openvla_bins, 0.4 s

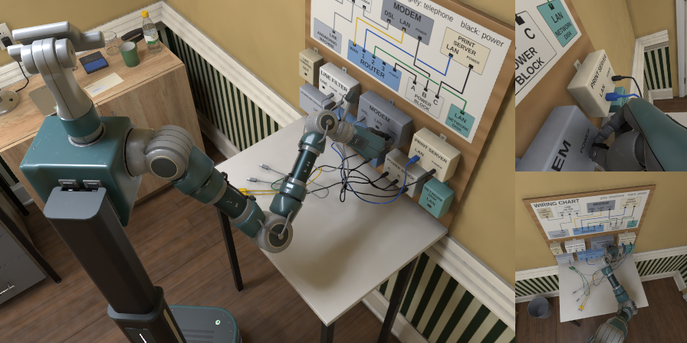R 373 -94 1340, 68 -12 72, 59 67 -45, 0, tips 16 37 124, 16 57 126, 7 45 62, -10 43 56, -22 41 51. Base. Camera 1248, -8 -64 -76

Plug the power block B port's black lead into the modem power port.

130 127 128 128 128 128 0 128 128 128 128 128 128 128 128 128 128 128 128 128 128 128 128 128 128
